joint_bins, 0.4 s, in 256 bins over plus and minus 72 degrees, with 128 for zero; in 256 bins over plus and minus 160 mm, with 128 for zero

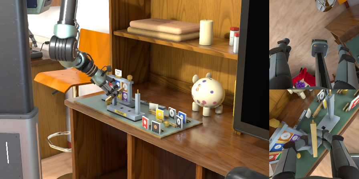R joints -29 -5 103 -54 -66 -153, 291 -377 125, 22 -69 -69, -94 4 -34, 5, tips 0 -12 144, 12 10 146, -12 10 146. L joints 37 -9 68 -7 -106 93, 599 164 284, 0 0 -100, 0 -100 0, 126, tips 0 75 145, 12 -74 147, -12 -74 147. Torso joints 945. Base. Camera -1696 -587 741, 95 6 -29, 6 -100 0

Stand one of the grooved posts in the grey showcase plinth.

123 129 118 94 138 140 0 128 128 128 128 128 128 128 128 128 128 128 128 128 128 128 255 128 128 128 128 128 128 128 128 128 128 128 128 128
